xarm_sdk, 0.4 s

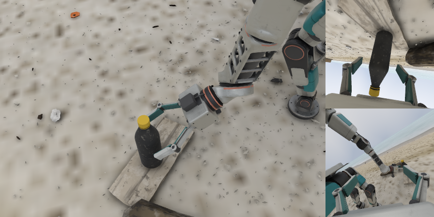R 474 78 453, -40 91 -7, 88 36 -33, 144. L 451 562 140, 58 61 -53, -72 69 0, 113. Camera 147 908 864, 37 -48 -80, -85 -52 -7
right.set_servo_cartesian([473.6, 77.7, 452.5, -102.2, -70.6, 35.2])
right.set_gripper_position(849)
left.set_servo_cartesian([451.2, 561.8, 140.3, 179.6, 58.0, -134.0])
left.set_gripper_position(670)

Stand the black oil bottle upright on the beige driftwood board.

right.set_servo_cartesian([473.5, 77.6, 452.4, -102.3, -70.6, 35.3])
right.set_gripper_position(850)
left.set_servo_cartesian([404.5, 516.1, 205.3, 179.8, 58.0, -134.0])
